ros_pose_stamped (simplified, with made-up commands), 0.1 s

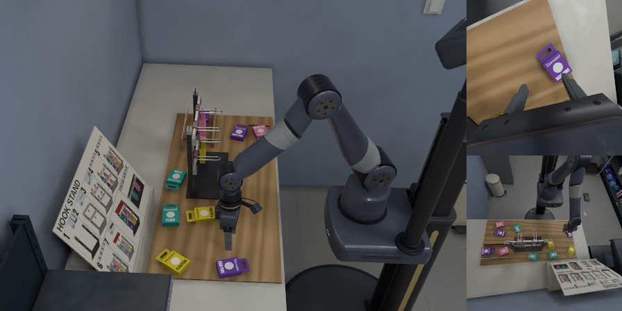R 493 157 97, -4 19 -98, 13 98 18, 70. Base. Camera 498 1147 1277, 0 -76 -65, -100 -2 3
pose: {position: {x: 0.4934, y: 0.1567, z: 0.0974}, orientation: {x: -0.062, y: -0.993, z: -0.093, w: 0.026}}
gripper: {position: 0.0700}
base: {forward: 0.0000, left: 0.0000, turn_left: 0.000}

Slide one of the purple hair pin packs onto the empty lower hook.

pose: {position: {x: 0.4943, y: 0.1948, z: 0.0744}, orientation: {x: 0.065, y: -0.997, z: -0.033, w: 0.003}}
base: {forward: 0.0001, left: -0.0001, turn_left: 0.000}
